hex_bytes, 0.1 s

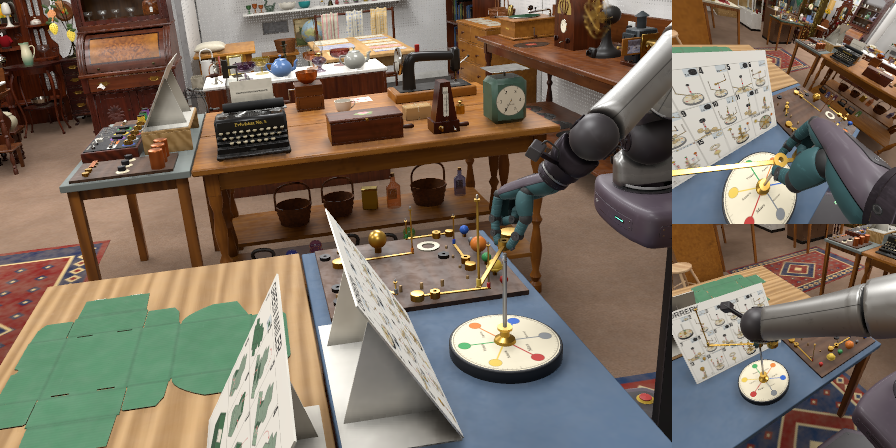R 257 504 1143, -28 94 -18, -57 -1 82, 7, tips 16 31 124, 15 61 126, 7 45 63, -10 43 56, -22 42 51. Base. Camera 736, -3 36 93, 100 9 0

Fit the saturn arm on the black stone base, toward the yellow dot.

7EE80082C8098017EFFFF800800800800800800800800800800800800800800800800800800
